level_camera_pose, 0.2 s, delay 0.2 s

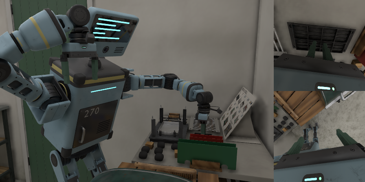R -196 90 773, 0 100 0, -63 0 -78, 110. L 379 474 1224, 0 100 0, -41 0 -91, 22. Base. Camera 532, 0 18 98, 100 2 0
R451523443500600500437500422110 L595618556500600500459500409022 B500500500

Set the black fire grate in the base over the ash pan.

L598621553500600500471500404022
